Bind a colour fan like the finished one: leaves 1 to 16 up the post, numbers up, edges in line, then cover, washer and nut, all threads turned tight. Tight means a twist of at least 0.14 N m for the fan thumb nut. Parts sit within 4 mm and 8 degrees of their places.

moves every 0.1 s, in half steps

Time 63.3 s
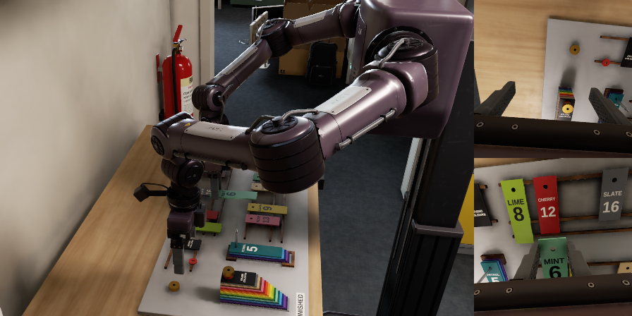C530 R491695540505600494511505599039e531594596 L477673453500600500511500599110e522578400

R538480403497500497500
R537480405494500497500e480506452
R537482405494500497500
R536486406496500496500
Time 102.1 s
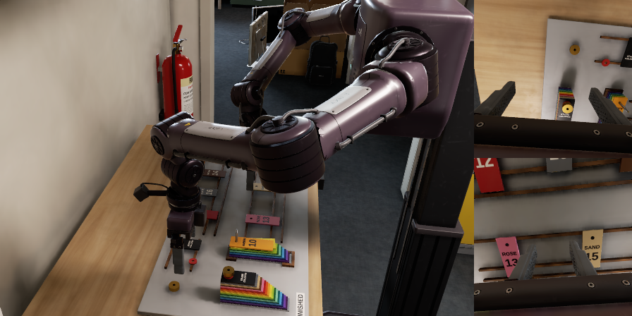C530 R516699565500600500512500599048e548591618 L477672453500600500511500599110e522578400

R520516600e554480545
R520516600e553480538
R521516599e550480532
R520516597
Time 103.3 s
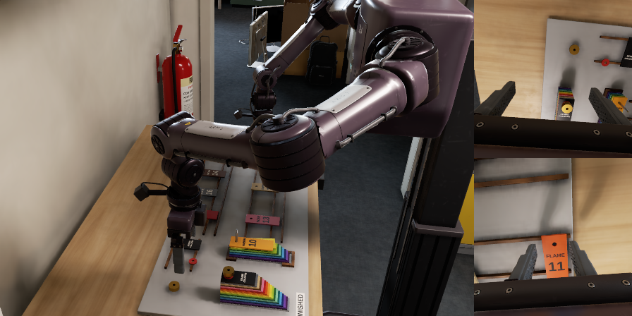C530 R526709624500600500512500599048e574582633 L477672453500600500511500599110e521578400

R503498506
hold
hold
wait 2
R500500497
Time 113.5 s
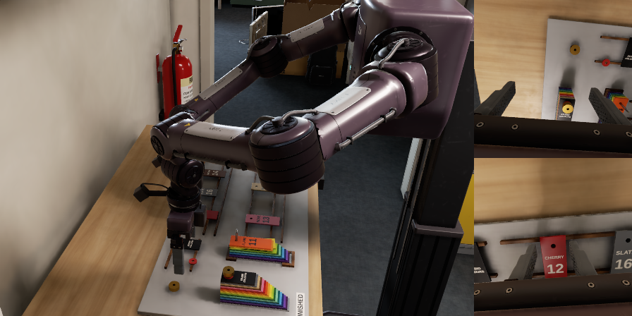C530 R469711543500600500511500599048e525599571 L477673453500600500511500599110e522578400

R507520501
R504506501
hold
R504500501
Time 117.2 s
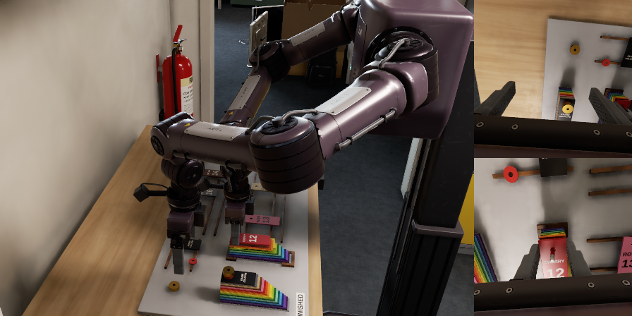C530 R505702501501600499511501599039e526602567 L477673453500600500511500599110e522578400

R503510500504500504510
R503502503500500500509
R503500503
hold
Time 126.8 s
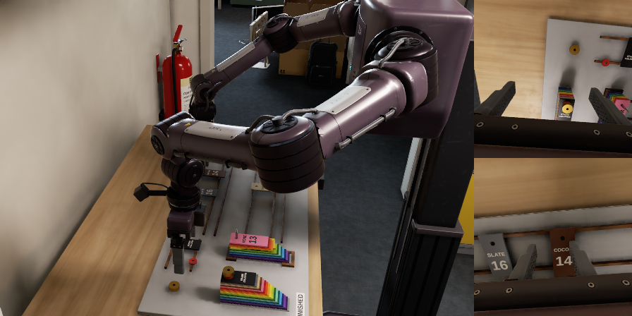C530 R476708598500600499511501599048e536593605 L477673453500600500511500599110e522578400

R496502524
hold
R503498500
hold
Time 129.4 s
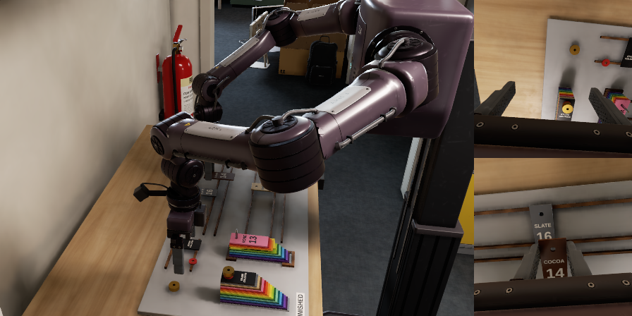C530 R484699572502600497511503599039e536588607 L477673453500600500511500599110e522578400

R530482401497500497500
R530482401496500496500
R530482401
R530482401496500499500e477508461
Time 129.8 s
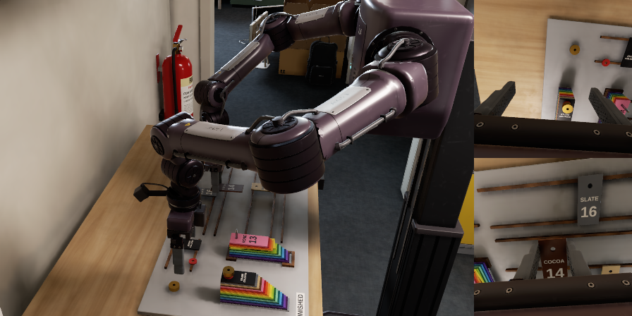C530 R490696550504600494512505599039e533591601 L477673453500600500511500599110e522578400

R531482402497500497500e475506456
R530482401497500497500e475510451
R530482401496500496500e477512447
R530482401494500497500e480510446
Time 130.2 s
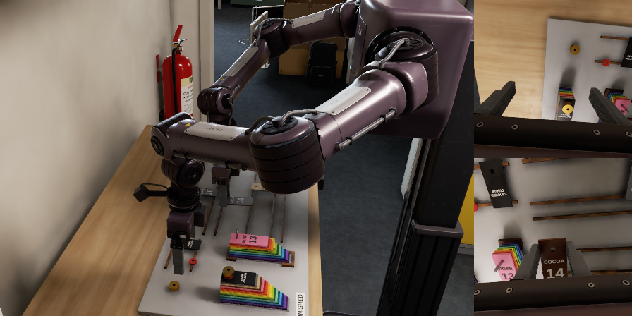C530 R497692528507599492512507599039e528593591 L477673453500600500511500599110e522578400

R531486402496500499500
R530490406497500497500
R526496416497500497500
R520506439
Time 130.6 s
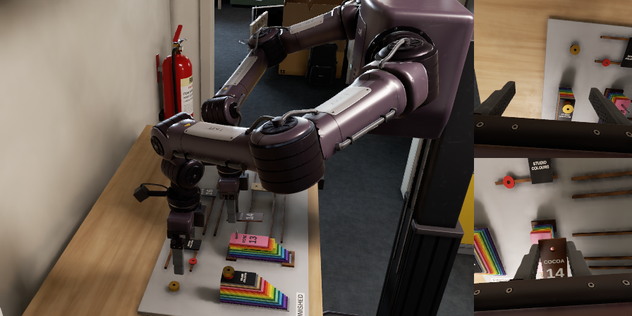C530 R503690507509599490512509599039e524596578 L477673453500600500511500599110e522578400

R512516464497500500500
R507516484
R503510497
R503506503
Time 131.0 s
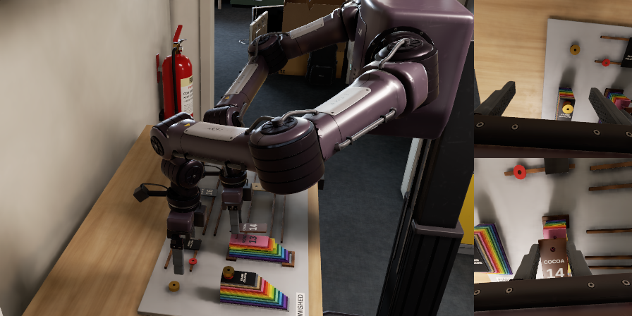C530 R505693501509599489512510599039e525598574 L477673453500600500511500599110e521578400

R503506503
R503506500
R503502500
hold
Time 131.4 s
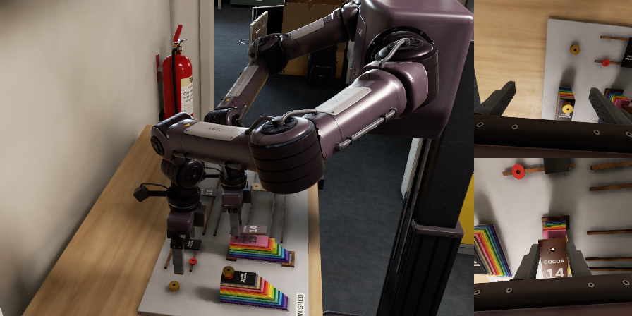C530 R505694501509599489512510599039e525599573 L477673453500600500511500599110e521578400

hold
R501510504
R501522504503500503500
R501526501513500510500
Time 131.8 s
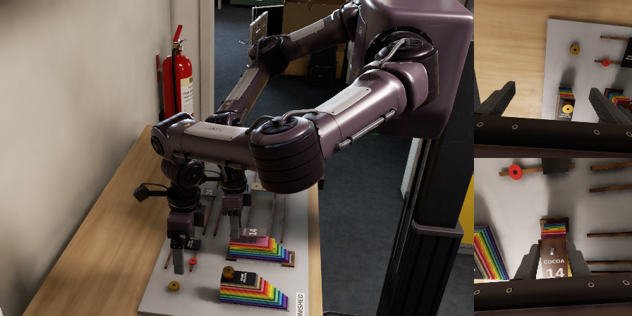C530 R505698502507599491512509599039e525600573 L477673453500600500511500599110e522578400

R503522500521500515500e492498451
R501514501516500513500
R501506501506500506510
R503502503501500501509
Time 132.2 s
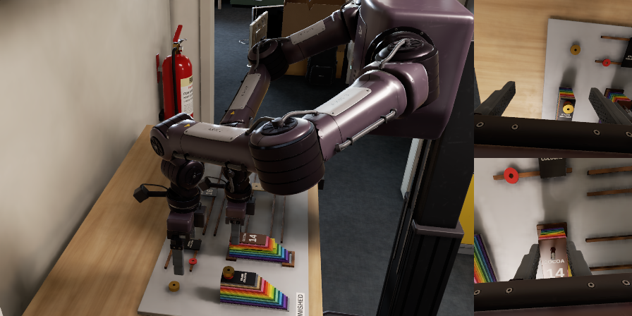C530 R505701501500600500512500599039e524600566 L477673453500600500511500599110e521578400

R503500503
hold
hold
hold
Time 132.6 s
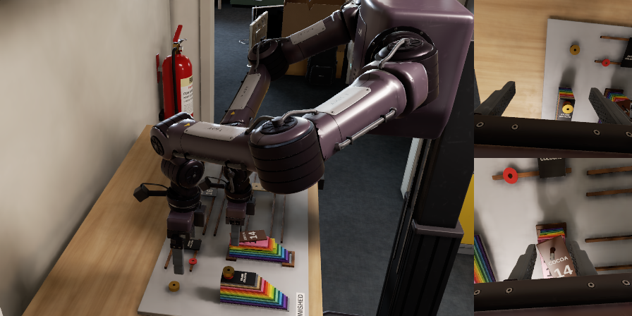C530 R505701502500600500512500599049e525600566 L477673453500600500511500599110e521578400

hold
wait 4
R503500500500500500540
R506502500500500500540
R520512500500500500540
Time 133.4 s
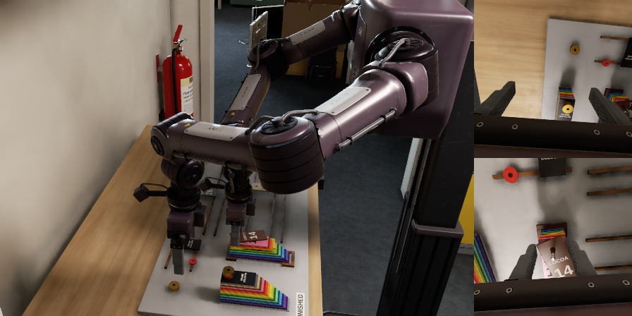C530 R505701501500600500512500599048e525600566 L477673453500600500511500599110e521578400

R535526498500500500540
R547536495500500500540
R551538494499500501534e525540503
R547534495e527540504
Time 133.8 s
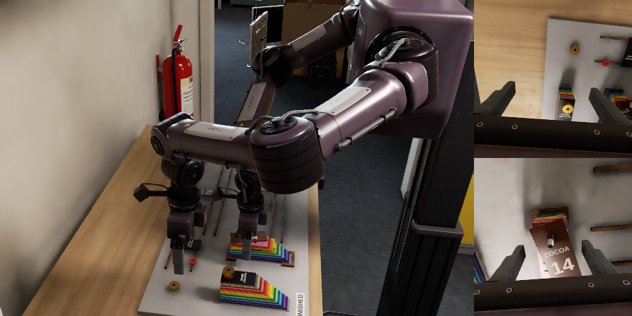C530 R513707500500600500511500599083e528607566 L477673453500600500511500599110e521578400

R538528498500500500500e516524498
R521516501
hold
R501498501
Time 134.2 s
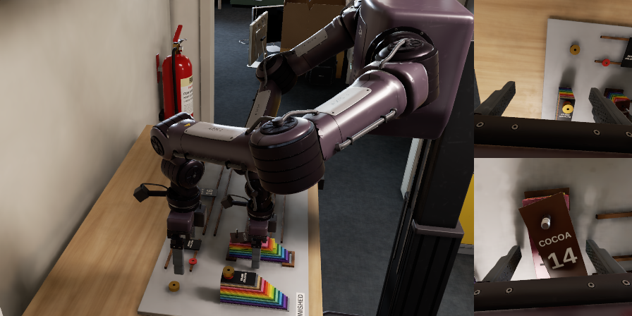C530 R519713500500600500511500599096e531610566 L477673453500600500511500599110e521578400

R501498501500500500460
R501498501500500500460
R501498501500500500460
hold
R501498501500500500460
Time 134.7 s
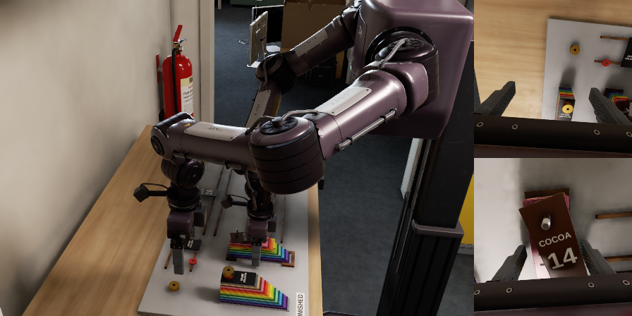C530 R519713500500600500511500599072e530610566 L477673453500600500511500599110e521578400

R501498501500500500466
hold
hold
hold
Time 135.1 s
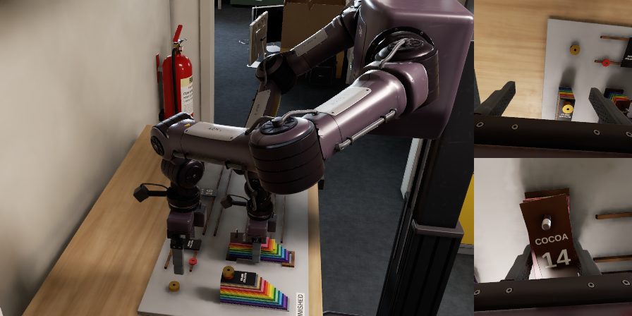C530 R519712500500600500511500599048e530610566 L477673453500600500511500599110e521578400

hold
R503500500499500501510
hold
hold
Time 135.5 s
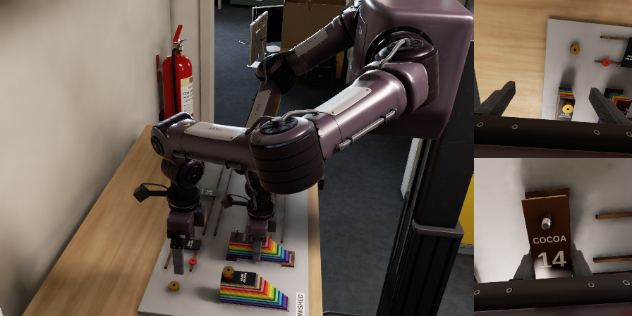C530 R519712500500600500511500599040e530610566 L477673453500600500511500599110e521578400

hold
hold
hold
R503496503
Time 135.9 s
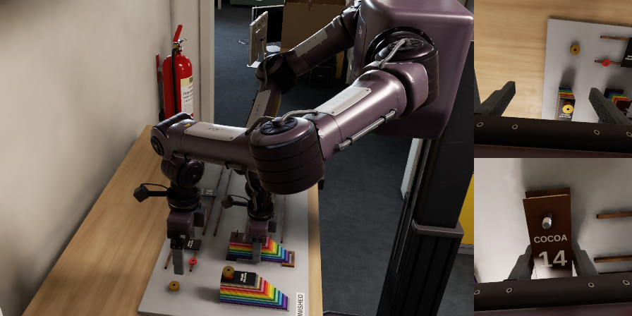C530 R519713499500600500511500599050e531610566 L477673453500600500511500599110e521578400

R501480504e503502508
R500464503e504504513
R501454501e500498511
R503450500e493488507
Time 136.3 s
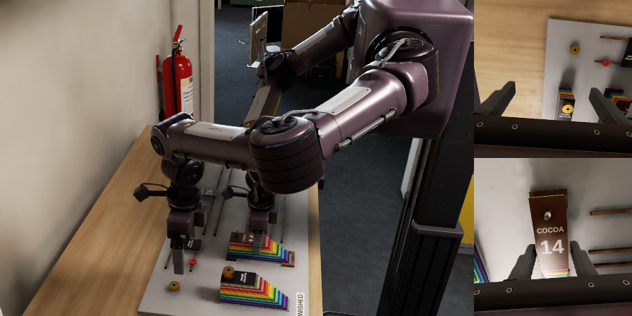C530 R519704500500600500511500599050e531610569 L477673453500600500511500599110e521578400

R501454501
R501462501
R501478501
hold
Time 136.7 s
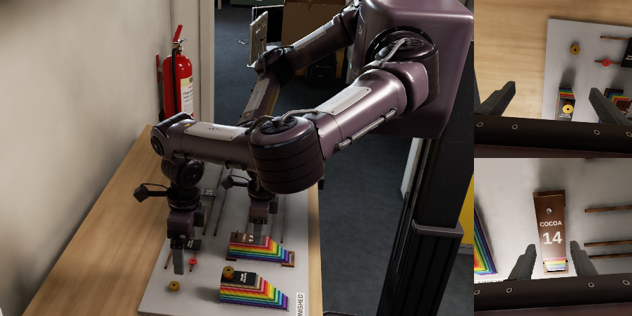C530 R519698500500600500511500599050e530608570 L477673453500600500511500599110e521578400

hold
R503496525500500500497
R506492554500500500497
R505494581
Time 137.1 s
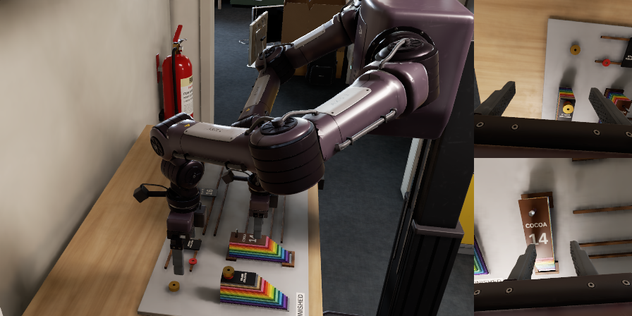C530 R519697507500600500511500599047e530607576 L477673453500600500511500599110e521578400

R504500599
R506508606e525482589
R507512605e531478586
R505516603e538480582
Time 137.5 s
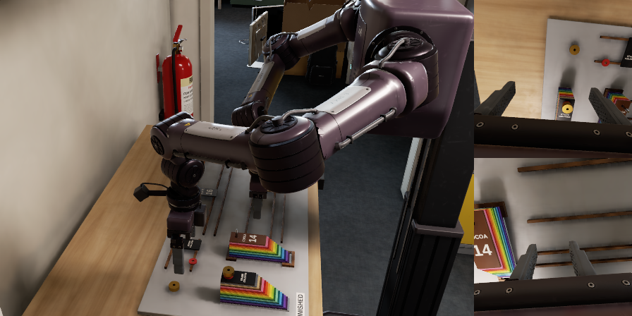C530 R520699531500600500511500599047e536604596 L477673453500600500511500599110e521578400

R505518603e543480576
R507518605e546478570
R507518605e547476563
R506520606e547474557
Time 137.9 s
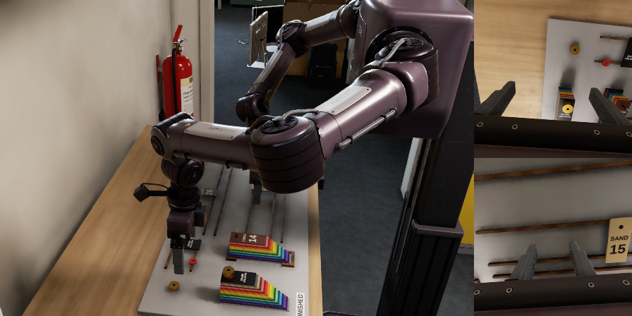C530 R520704554500600500511500599047e546599612 L477673453500600500511500599110e522578400

R505518603
R505518603
R505518598
R505514578
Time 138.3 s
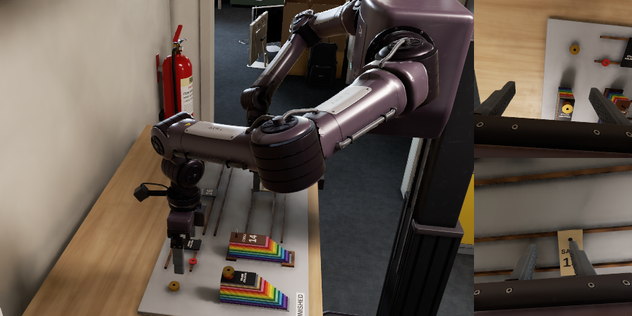C530 R521708576500600500511500599047e557593623 L477673453500600500511500599110e522578400

R505508555
R503504528
hold
hold
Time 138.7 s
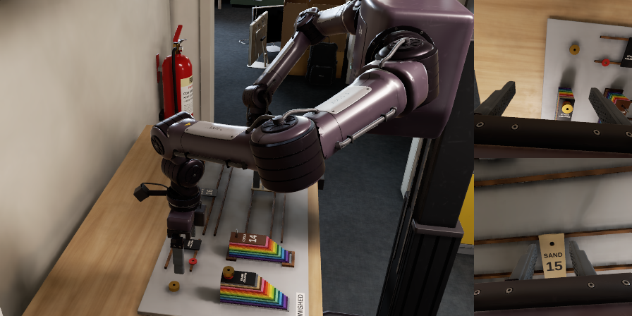C530 R521709581500600500511500599047e561592625 L477673453500600500511500599110e521578400

R501498499
hold
hold
R500498497
hold
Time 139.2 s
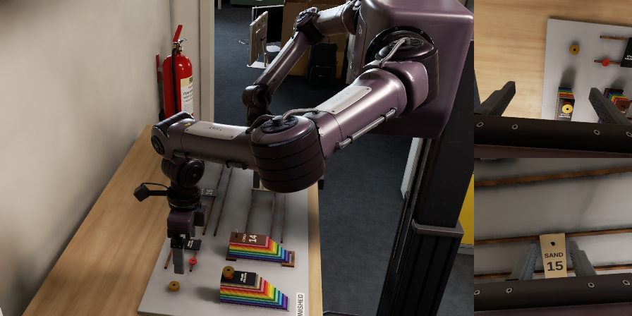C530 R521709581500600500511500599047e561592625 L477673453500600500511500599110e521578400

R500500500
hold
hold
R503514500
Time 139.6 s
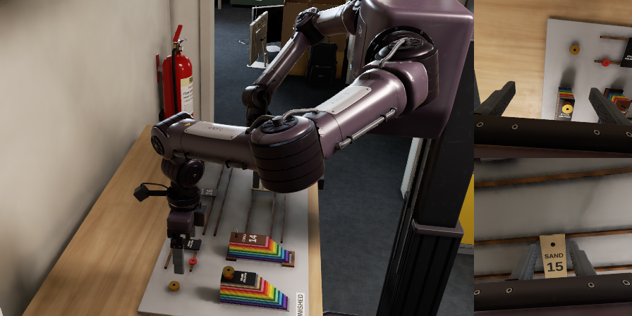C530 R521709581500600500512500599047e561592625 L477673453500600500511500599110e521578400

R503526500
R503520500
R501508499
R503502500
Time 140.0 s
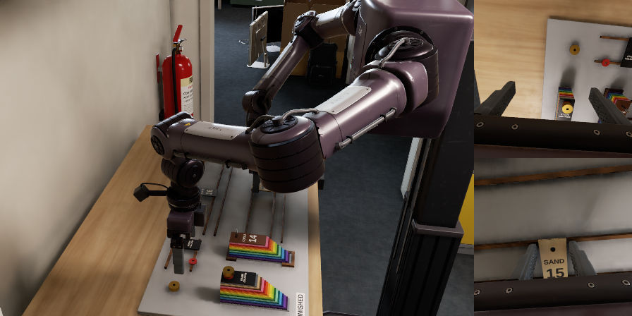C530 R521713581500600500511500599047e560594623 L477673453500600500511500599110e521578400

R503500500
R503500500500500500487
hold
hold
hold
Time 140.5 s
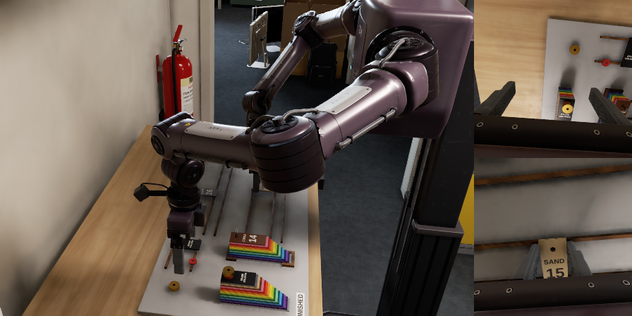C530 R521713581500600500511500599039e560594623 L477673453500600500511500599110e521578400

hold
hold
R503496500500500500493e491496497
R501474499500500500504e496484504
R498450490
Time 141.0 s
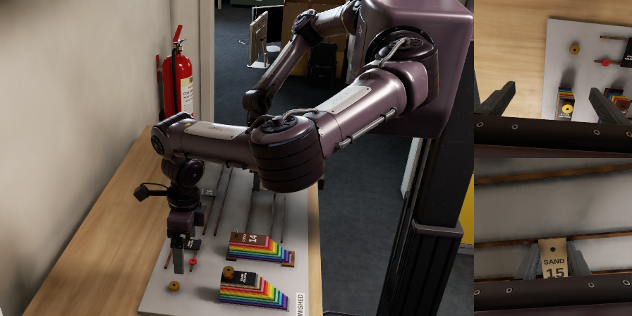C530 R521711581500600500511500599039e560593624 L477673453500600500511500599110e521578400

R491446458499500499500
R485456424497500497500
R479466404496500496500
R479474398496500496500e437516453
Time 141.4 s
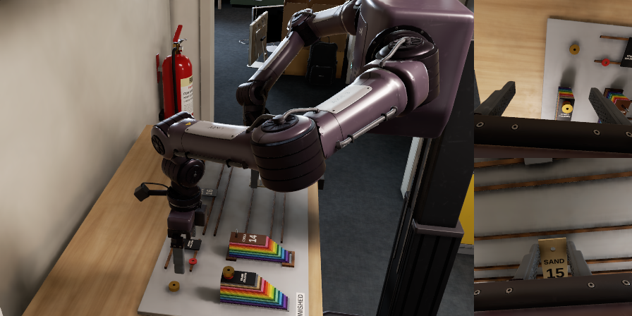C530 R518701566502600498512502599039e554593621 L477673453500600500511500599110e521578400

R480476397496500496500e436516446
R480476397496500496500e440518441
R482476398496500496500e443516436
R480476400496500499500
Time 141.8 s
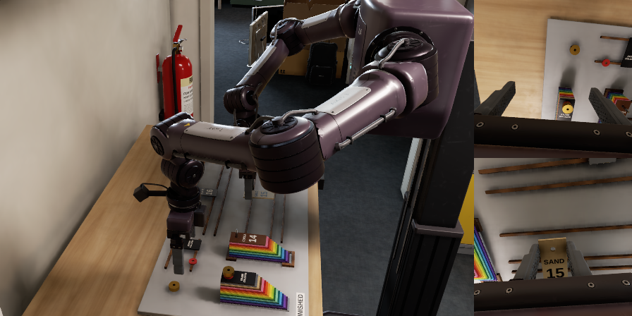C530 R513696543505600495512505599039e540597608 L477673453500600500511500599110e522578400

R479476398496500499500
R480476397494500497500
R480478397494500497500
R480482400497500497500e459502416
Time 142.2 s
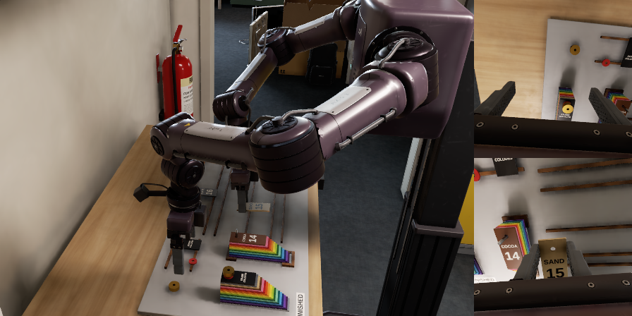C530 R509691520507599491512508599039e531600591 L477673453500600500511500599110e522578400

R483490408497500497500e466500417
R485498421496500499500e479504427
R491510449e489506448
R497516475
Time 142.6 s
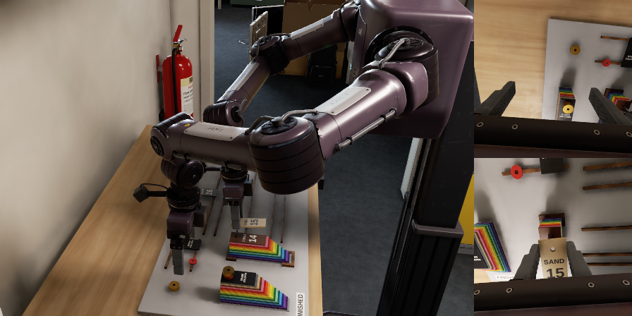C530 R505691503509599489512509599039e526600575 L477673453500600500511500599110e521578400

R500514492
R500508500
R500506503
R503506500
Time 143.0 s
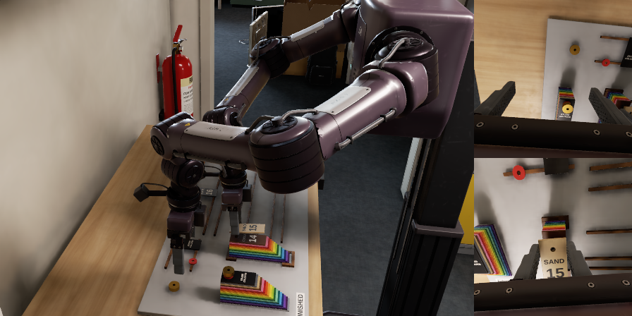C530 R505694501509599489512510599039e526601574 L477673453500600500511500599110e521578400

hold
hold
hold
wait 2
R501500504
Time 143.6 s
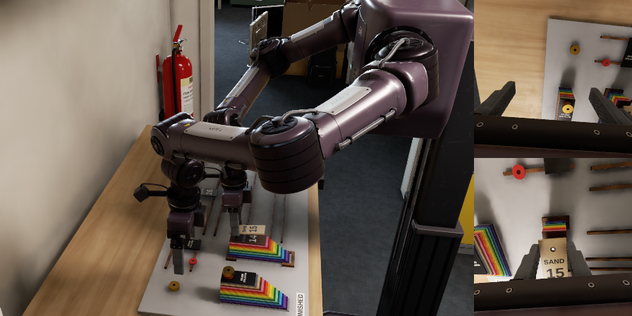C530 R505694501509599489512510599039e526602573 L477673453500600500511500599110e521578400

R503500506
hold
R503498503
hold
hold
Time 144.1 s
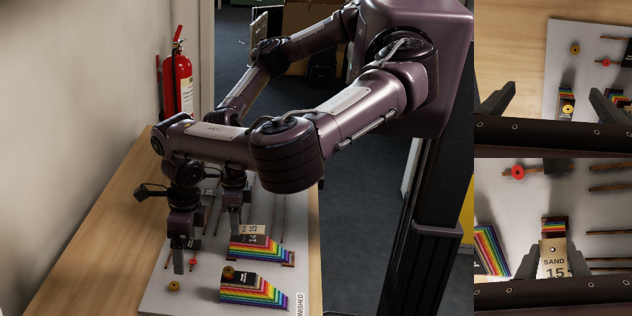C530 R505694502508599489512510599039e526602574 L477673453500600500511500599110e521578400

R501510501
R501522501
R501524501509500506500
R503516500516500513500
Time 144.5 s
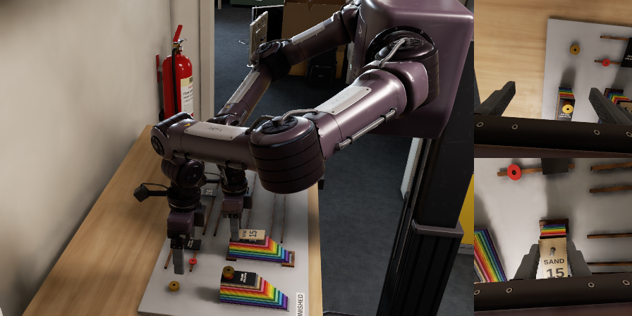C530 R505699501506600493512506599039e527603571 L477673453500600500511500599110e521578400

R503510500516500513500
R503504500511500508510
R503502503504500504509
hold
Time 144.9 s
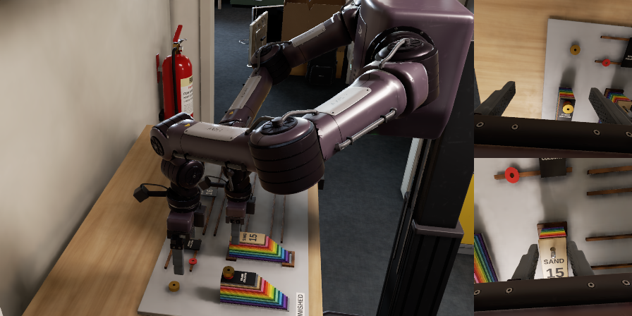C530 R505700501500600500512500599043e526603567 L477673453500600500511500599110e521578400

R503498503500500500500
hold
hold
hold
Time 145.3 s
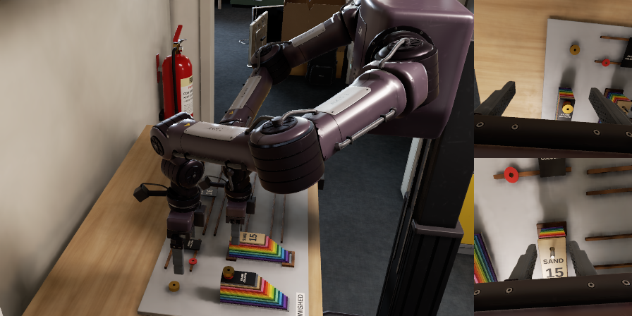C530 R505700501500600500512500599048e526603567 L477673453500600500511500599110e521578400

hold
hold
R501476504
R500456508
R486456534
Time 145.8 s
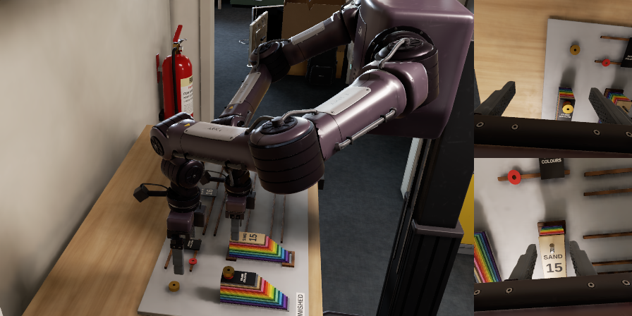C530 R505695502500600500512500599048e526602569 L477673453500600500511500599110e521578400

R474468564
R466488584e501478557
R463510590e506484554
R463520590e509490548
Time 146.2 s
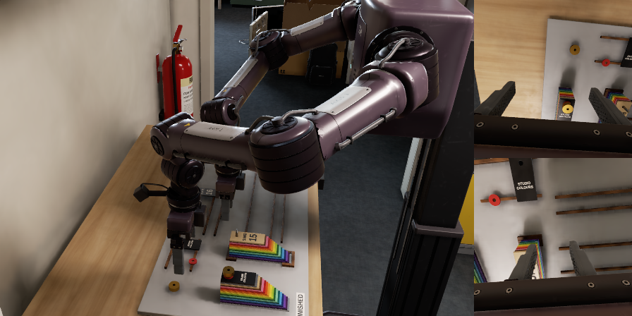C530 R497692518500600500512500599048e526597581 L477673453500600500511500599110e521578400

R464524588
R463524587
R463524587
R464526588
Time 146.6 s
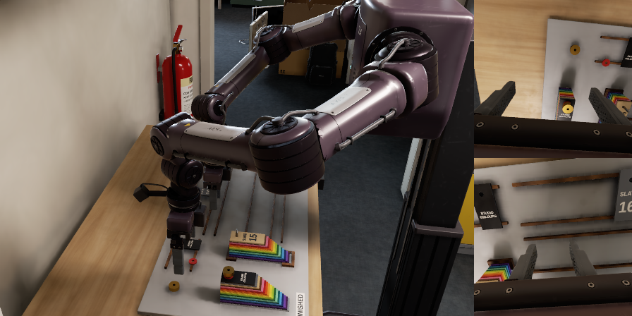C530 R488698537501600500512500599048e529596590 L477673453500600500511500599110e522578400

R463526590
R464524588
R463524587e500496503
R464524585e497496494
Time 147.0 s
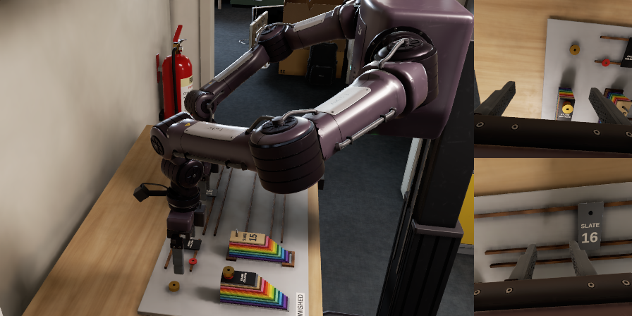C530 R479704557501600500511500599048e531596594 L477673453500600500511500599110e522578400

R466522581
R475518565
R482510544
R492504523
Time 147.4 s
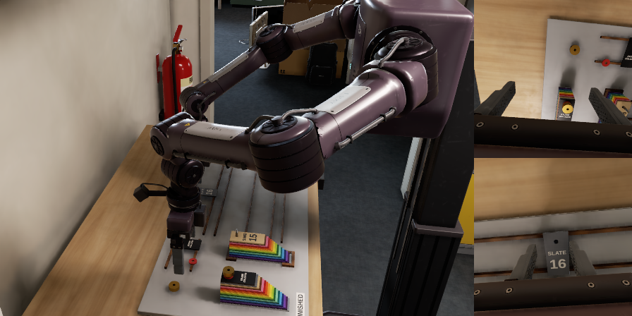C530 R472708571501600499512500599048e530597593 L477673453500600500511500599110e522578400

hold
hold
hold
hold
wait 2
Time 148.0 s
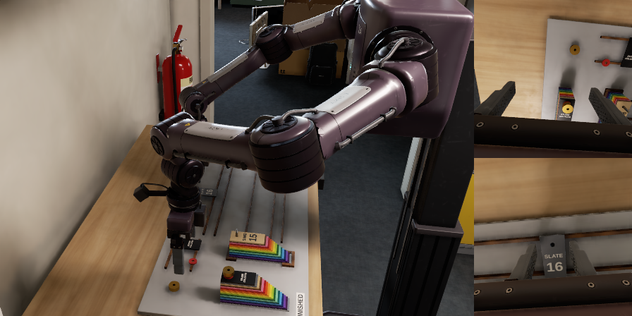C530 R472709572500600500512500599048e530597592 L477673453500600500511500599110e522578400

R504498499
hold
hold
hold
R506514500
